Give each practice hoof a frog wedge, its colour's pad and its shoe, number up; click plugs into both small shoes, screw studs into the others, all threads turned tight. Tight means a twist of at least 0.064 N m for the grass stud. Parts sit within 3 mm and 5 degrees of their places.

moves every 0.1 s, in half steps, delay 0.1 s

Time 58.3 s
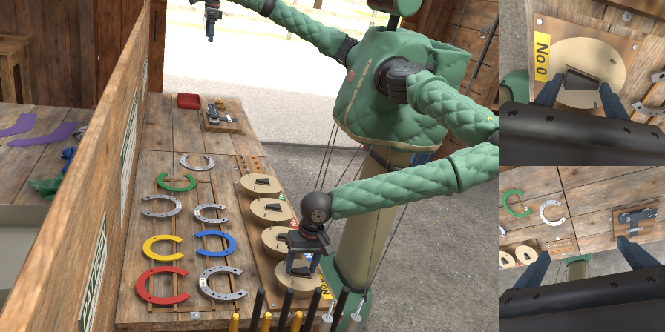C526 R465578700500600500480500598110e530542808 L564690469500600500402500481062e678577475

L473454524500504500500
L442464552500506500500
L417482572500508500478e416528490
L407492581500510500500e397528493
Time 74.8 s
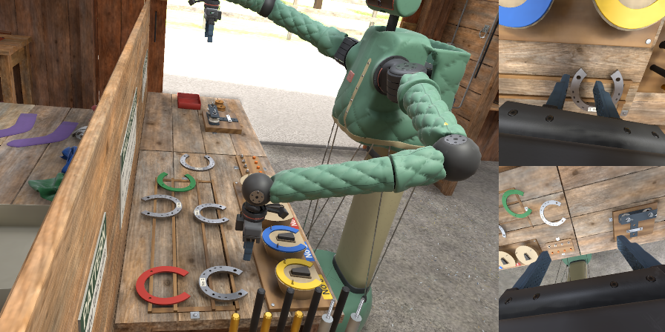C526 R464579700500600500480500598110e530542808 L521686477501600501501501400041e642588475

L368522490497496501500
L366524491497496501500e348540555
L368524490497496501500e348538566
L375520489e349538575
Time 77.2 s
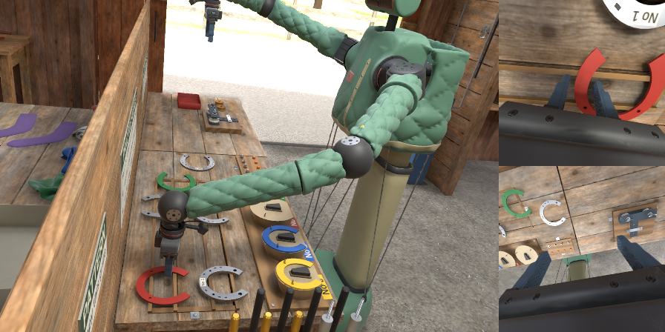C526 R465578700500600500480500598110e530542808 L471705472499600500504500400028e589606497

hold
hold
L507470509498500499493
L517444522498500499504
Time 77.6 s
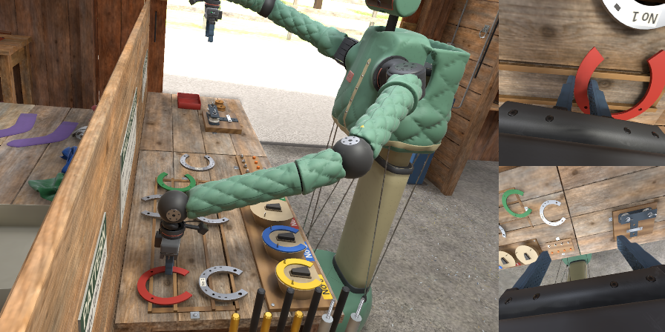C526 R465578700500600500480500598110e530542808 L471705472500600501504501400024e589606497

L544438552
L572450585
L586462602502502501500
L589466607
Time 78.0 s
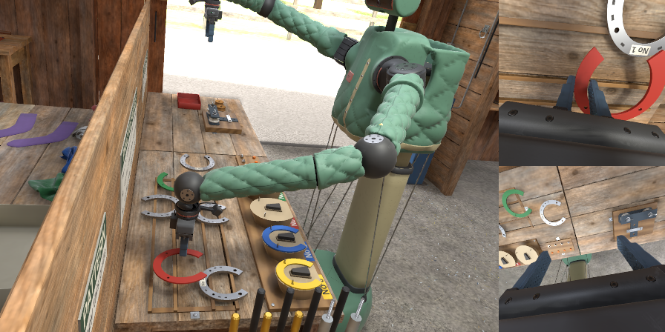C526 R465578700500600500480500598110e530542808 L481694484499600499504499400023e601599489

L589472611
L589472611501502498500e544484481
L588472609e538484485
L588470609503502499500e538488487
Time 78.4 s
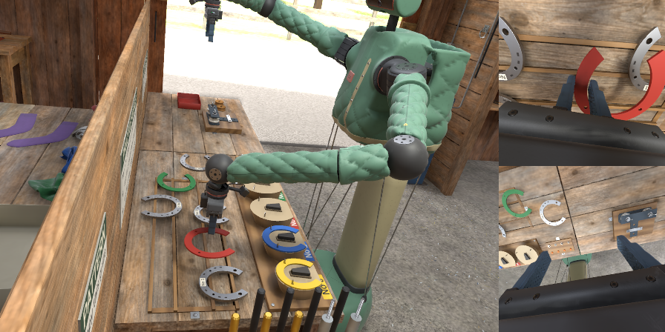C526 R465578700500600500480500598110e530542808 L499688507499600499502499400023e617595481

L590472609e534496490
L590476609e525494493
L591480612501502498500e519498495
L592488610e514504497
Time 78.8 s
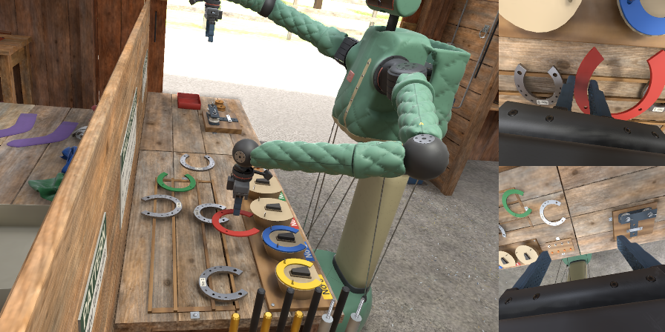C526 R465578700500600500480500598110e530542808 L518683529499600500502500400023e628591478

L589492611e506510500
L589498611501502498500e499512502
L589498611e495514502
L583500600e488514504
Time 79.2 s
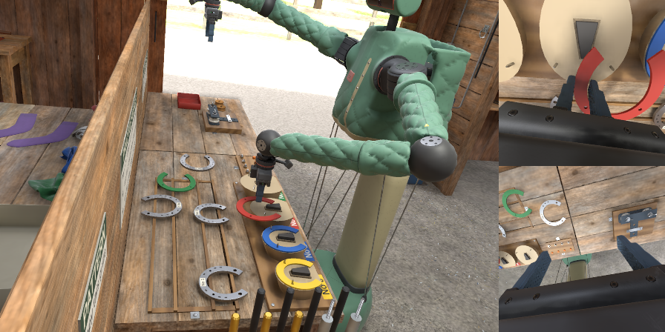C526 R465578700500600500480500598110e530541808 L536682552500600500500500400023e632592477

L565508580
L540514551
L520512525
hold
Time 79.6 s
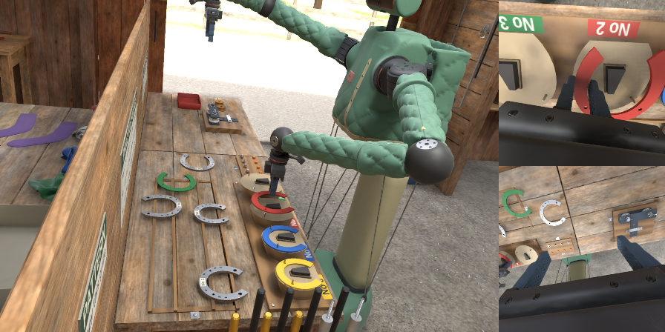C526 R465578700500600500480500598110e530542808 L548684566500600500500500400023e632594478

hold
hold
L502510501
L502522501
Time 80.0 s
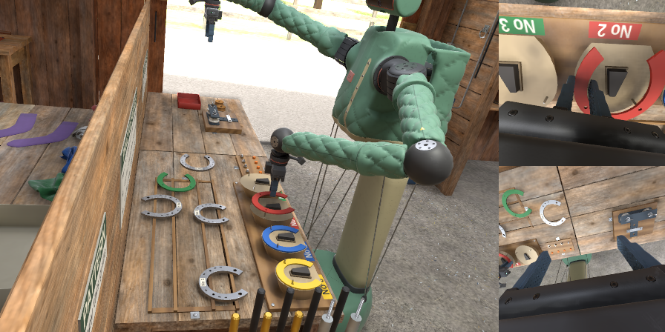C526 R465578700500600500480500598110e530542808 L548685566500600500500500400023e631595478

L502528501
L501524503
L501516503
hold
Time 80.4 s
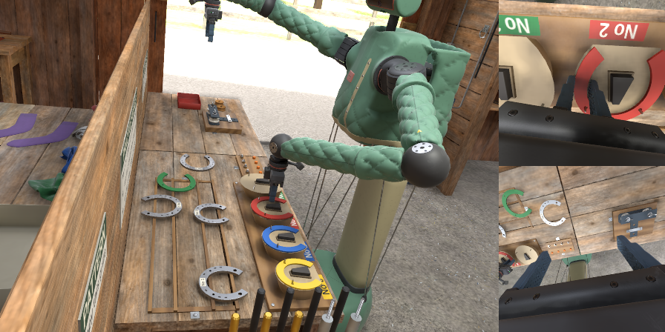C526 R465578700500600500480500598110e530542808 L548691566500600500500500400023e631597478

hold
L504498501499502502510
hold
L502498501500500500500
hold
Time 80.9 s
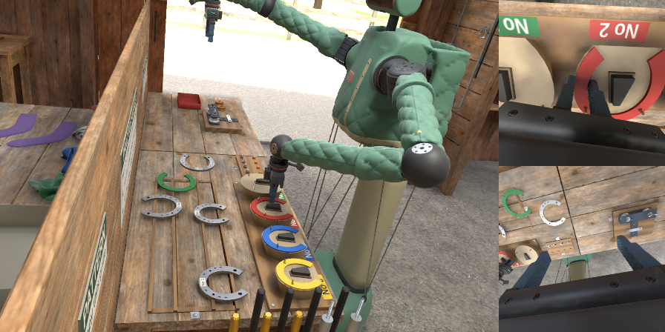C526 R465578700500600500480500598110e530542808 L548691566500600500499500400023e631597478

hold
hold
L501492503
L496470505
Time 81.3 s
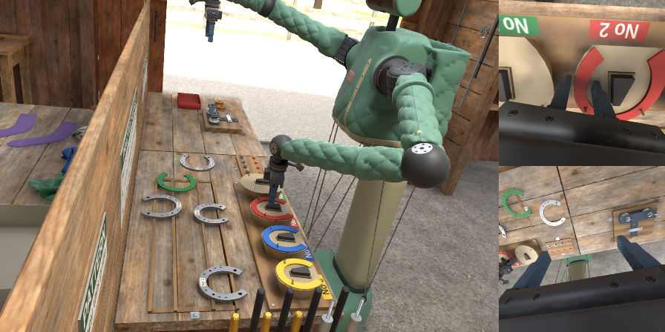C526 R465578700500600500480500598110e530542808 L548691566500600501500501400033e631597478

L480450507500498500507
L440452515500492500500e444496512
L400470523500488500500e403508528
L374490529500486500500e383520539
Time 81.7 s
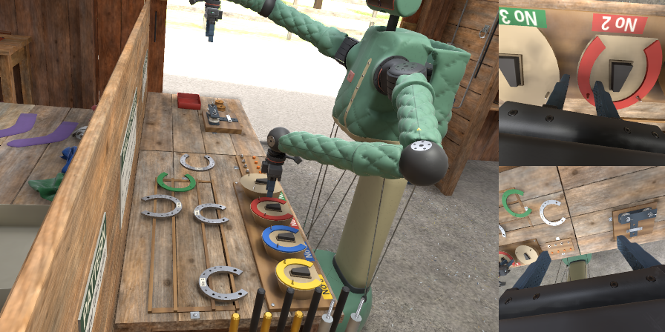C526 R465578700500600500480500598110e530542808 L542684567500600501502501400040e626596479

L370502530500484500500e382526547
L370510530499484502500e384526553
L374516529499484502500
L372520528499484502500
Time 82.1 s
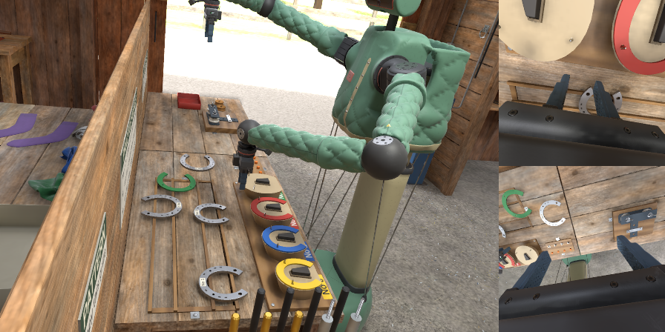C526 R464579700500600500480500598110e529542808 L515685573501600501513501401040e604600487

L374522529499484502500
L372526528499484502500
L372526528499484502500e396526581
L375528527499486502500
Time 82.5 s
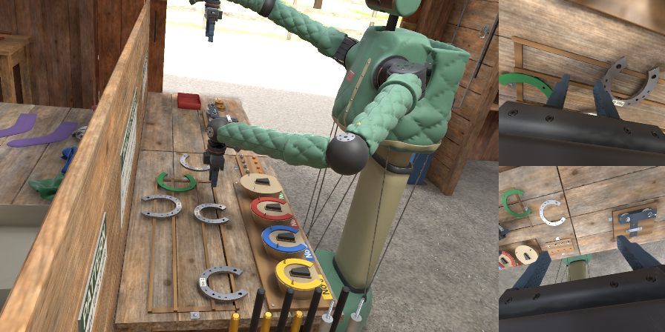C526 R465578700500600500480500598110e530541808 L488690579501600501525500403040e583606500

L383526524499486502500
L411526518499490502500
L446522511499494502500
L478514502499496502500
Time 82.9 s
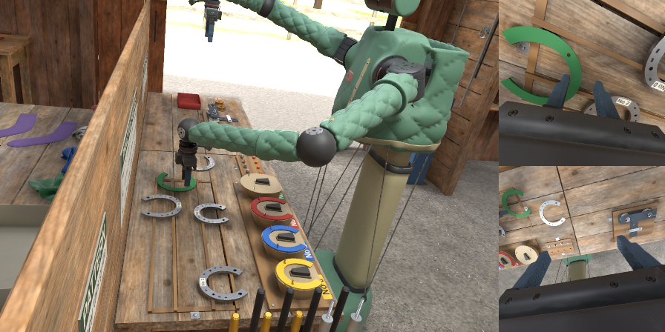C526 R464579701500600500480500598110e530541808 L464696584501600501534500406040e567610515

hold
L502498494499500502500
L503498497
hold
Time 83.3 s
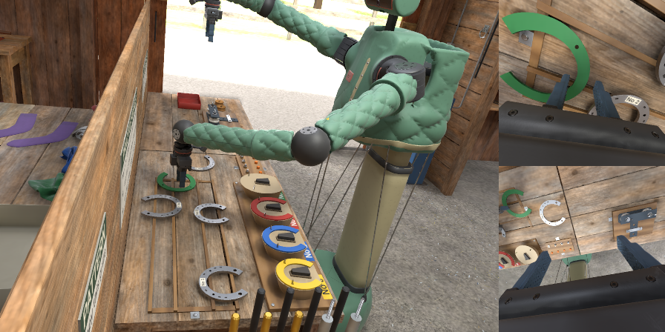C526 R465578701500600500480500598110e530541808 L460698585500600500535500406040e565611518

hold
hold
L503500497
hold
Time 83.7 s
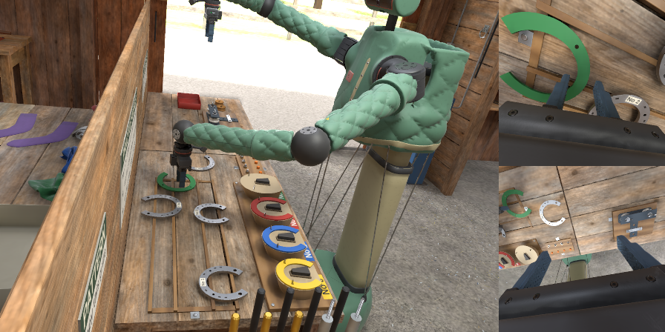C526 R464579701500600500480500598110e530542808 L460698585500600500535500406040e564611518

hold
hold
hold
L501508498496498505500
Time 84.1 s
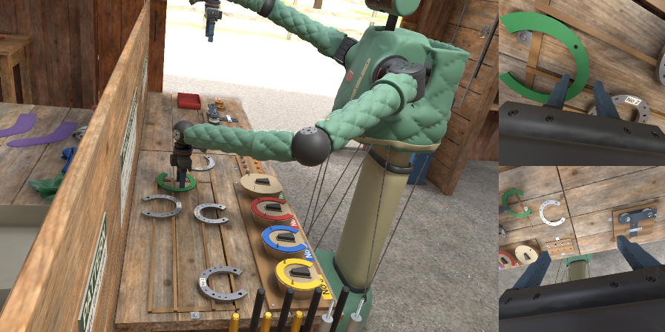C526 R465578701500600500480500598110e530541808 L461698585500600500535500406040e565611518

L501520498491496507500
L503530499
L503528499497500503500
L503518497
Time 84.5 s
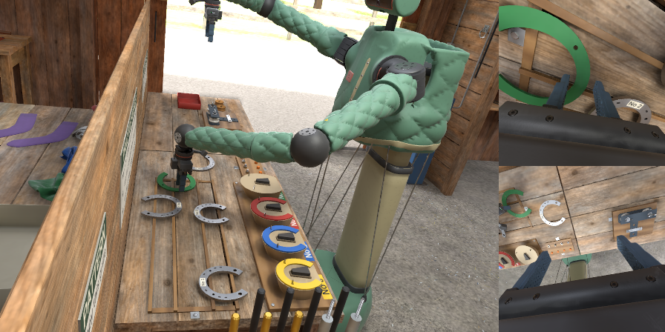C526 R465579701500600500480500598110e530541808 L460703584497600496537497407040e564613519

L503504499
L503498499
L503498499500500500478
hold
hold
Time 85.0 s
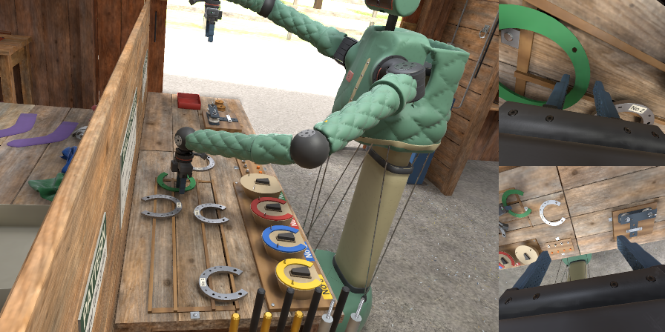C526 R465578701500600500480500598110e530541808 L461705584497600495537497407040e565614519

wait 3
L503496499500500500496
hold
L503494499
hold
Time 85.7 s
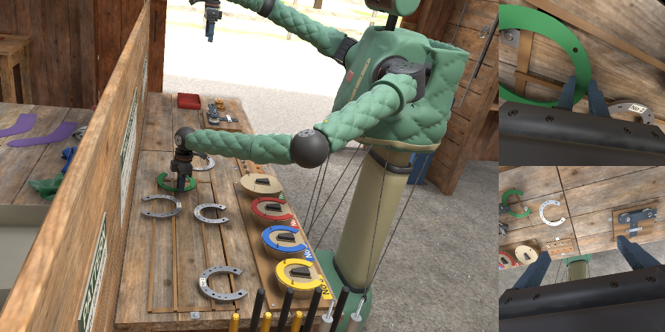C526 R465579701500600500480500598110e530541808 L460705584497600495536497407021e564614519

hold
hold
L511468500502504501500
L523438501500514500500
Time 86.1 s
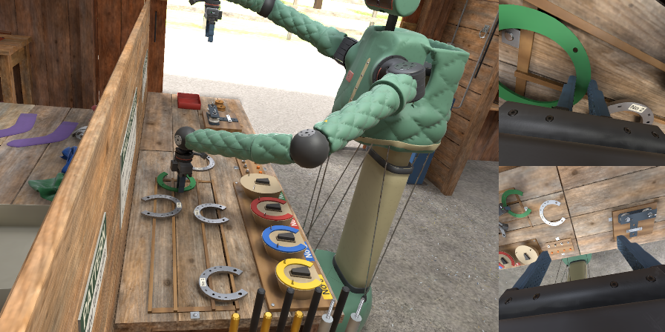C526 R464579701500600500480500598110e530541808 L461705584497600495536497407021e564614519

L559422504501542498500
L598422509500570496500e535456451
L624428509500586494500e547454443
L631440512500592494500e552460445
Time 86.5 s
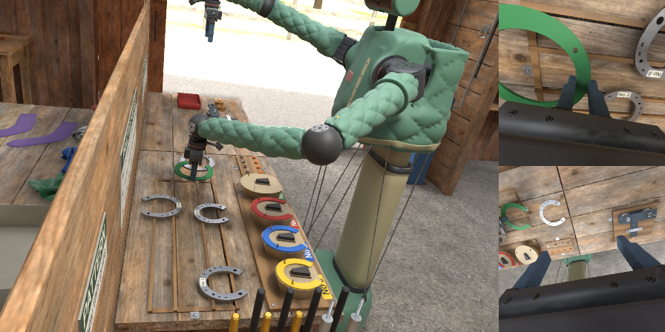C526 R465578701500600500480500598110e530541808 L475689586496600496501496400021e571606510

L639460513500600494500e554470451
L639478513500602494500e554480457
L643492514502604494500e558486458
L635502513502598494500e553492465
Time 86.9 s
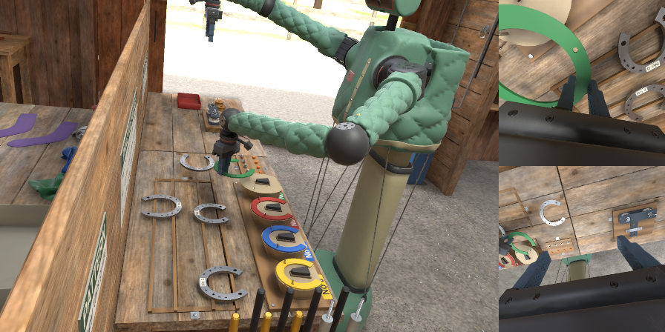C526 R465578701500600500480500598110e530542808 L503682588497600498434496425021e584598498

L603512511501574496500e534498479
L569518506501548496500
L535514503501524498500
hold
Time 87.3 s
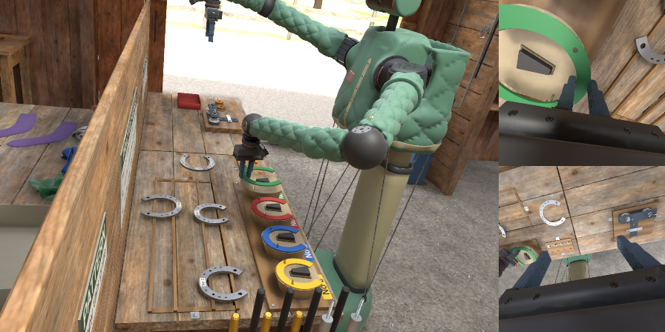C526 R465578700500600500480500598110e530542808 L522685590499600499407499463021e594596492

L502498501501502498500
hold
hold
hold
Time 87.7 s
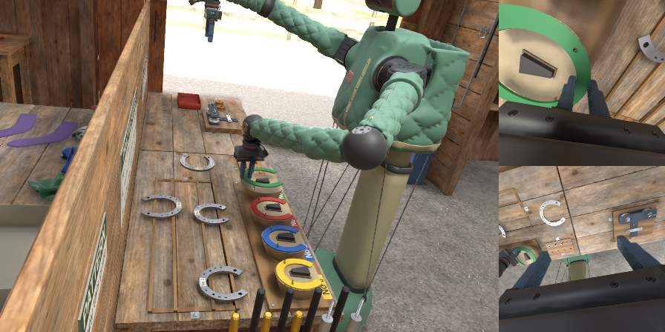C526 R464579700500600500480500598110e530542808 L522685590500600500407500464021e594596491

hold
L504498501
L501500503
hold
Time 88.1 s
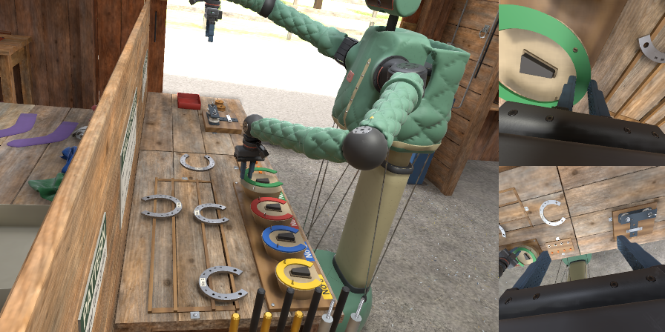C526 R465578700500600500480500598110e530542808 L523685590499600500407499464021e594596491

L502498501
hold
hold
L504510501
L504524501
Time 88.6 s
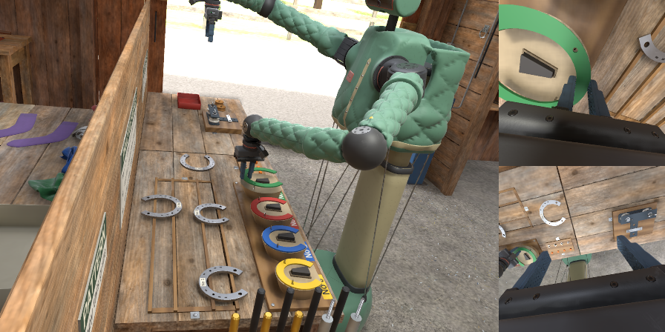C526 R465578700500600500480500598110e530542808 L522685591499600500407499464021e594596492

L504530501
L503526499
L503514499
L502504501
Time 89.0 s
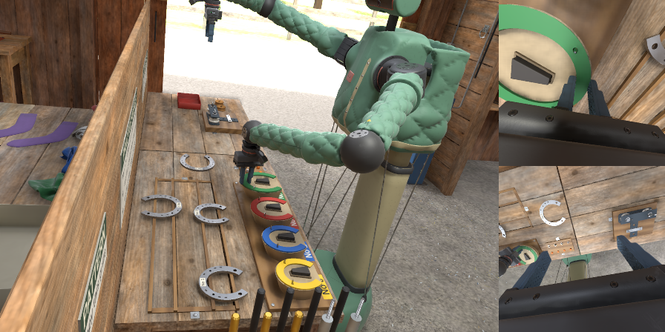C526 R464578700500600500480500598110e530542808 L523691591500600500407500464021e594599492

hold
hold
L502500501499500502512
hold
hold
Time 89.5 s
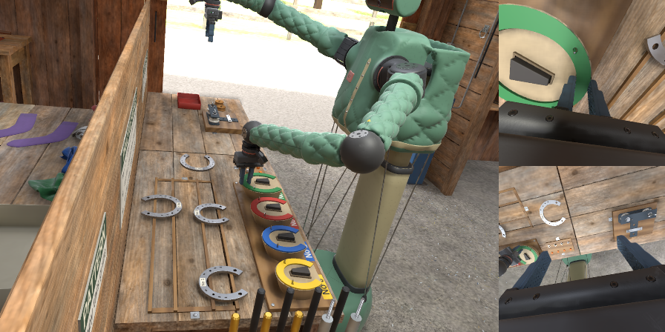C526 R465578700500600500480500598110e530542808 L523691591499600500407499464021e594600492

hold
L503496499
L501476498500502500500
L493454491500508500500
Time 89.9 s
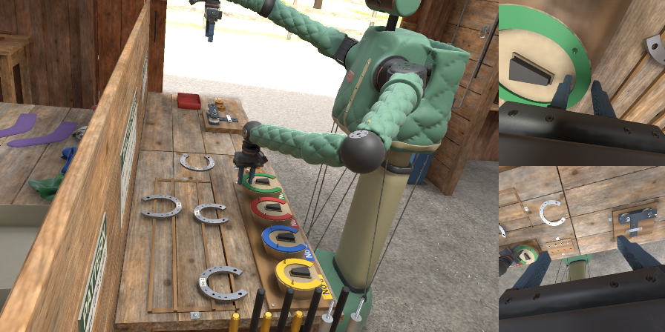C526 R465579700500600500480500598110e530542808 L523691590499600499407499464033e594600492

L465452469500528500500
L436468444500548500507e489468500
L417494428500560500500e480474507
L411516421500564500500
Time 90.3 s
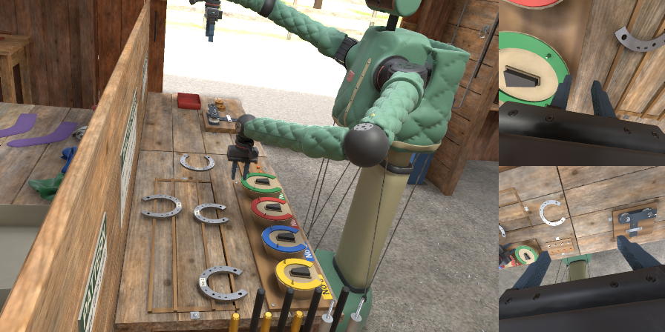C526 R465578701500600500480500598110e530542808 L515684585499600500402499483033e594594491

L413532422500566500500
L413538422498566499500
L417538428498564499500
L427536436500558500500
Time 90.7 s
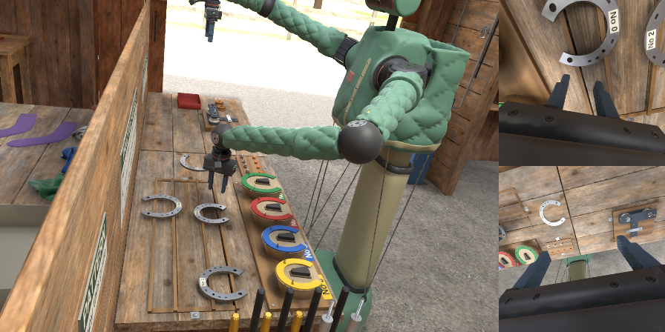C526 R464579700500600500480500598110e530542808 L494691566500600500406500534040e590593493

L444532452499544502500
L466528471499526502500
L486516486499512502500
hold
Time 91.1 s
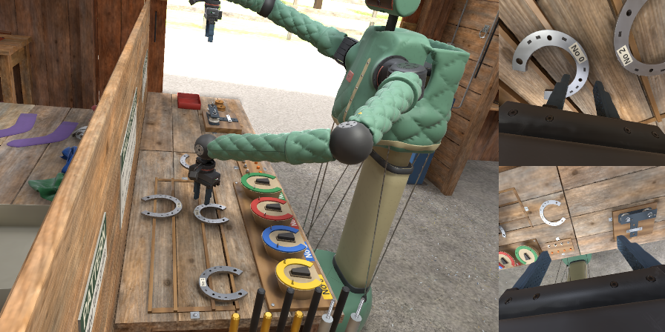C526 R465578700500600500480500598110e530542808 L483698557500600500419500559040e586595496

hold
hold
hold
hold
L504512501
